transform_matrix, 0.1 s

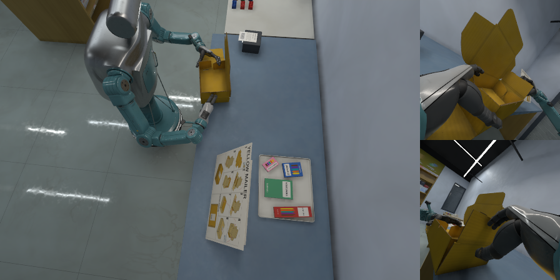R 533 -166 893, 8 83 -55, 45 46 77, 62, tips 15 8 124, 21 86 125, 4 86 125. L 463 112 850, -7 -99 -11, -98 9 -17, 96, tips 2 3 123, 21 -130 107, 4 -134 106. Base. Camera 646 -769 1920, -7 35 -93, 99 13 -3
right matrix: -0.891 0.447 0.077 0.533 0.304 0.462 0.833 -0.166 0.337 0.766 -0.548 0.893; gripper: 0.062; thumb: 0.015 0.008 0.124; index: 0.021 0.086 0.125; middle: 0.004 0.086 0.125
left matrix: -0.179 -0.981 -0.070 0.463 -0.098 0.089 -0.991 0.112 0.979 -0.170 -0.112 0.850; gripper: 0.096; thumb: 0.002 0.003 0.123; index: 0.021 -0.130 0.107; middle: 0.004 -0.134 0.106
base: 0.000 0.000 0.000

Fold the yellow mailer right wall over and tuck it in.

right matrix: -0.891 0.448 0.076 0.533 0.304 0.463 0.833 -0.166 0.337 0.765 -0.548 0.892; gripper: 0.063; thumb: 0.015 0.009 0.124; index: 0.021 0.085 0.125; middle: 0.004 0.085 0.125
left matrix: -0.146 -0.987 -0.072 0.464 -0.089 0.085 -0.992 0.112 0.985 -0.139 -0.101 0.846; thumb: -0.001 0.018 0.117; middle: 0.003 -0.134 0.106
